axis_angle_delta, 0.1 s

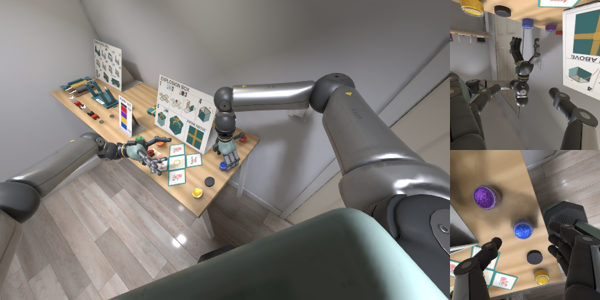R 519 -154 80, 1 0 -100, -95 -31 -1, 81, tips 0 -50 145, 23 48 147, 0 48 147, -23 48 147. L 587 87 166, -26 -96 0, 96 -26 0, 83, tips 0 51 145, 23 -103 129, 0 -50 147, -23 -102 130. Base. Camera 129 -24 653, 60 -20 -78, -32 -95 0

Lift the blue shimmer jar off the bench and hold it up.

right position: 0.1 0.3 -1.8; rotation: -0.71 0.63 0.30 0.1; gripper: 6.5; thumb: 0.0 1.0 0.0; index: 0.0 -0.9 0.0; middle: 0.0 -0.9 0.0; ring: 0.0 -0.9 0.0
left position: 0.0 0.0 0.0; gripper: 8.3; thumb: 0.0 0.0 0.0; index: 0.0 0.0 0.0; middle: 0.0 0.0 0.0; ring: 0.0 -0.2 -0.1
base: 0.0 0.0 0.0
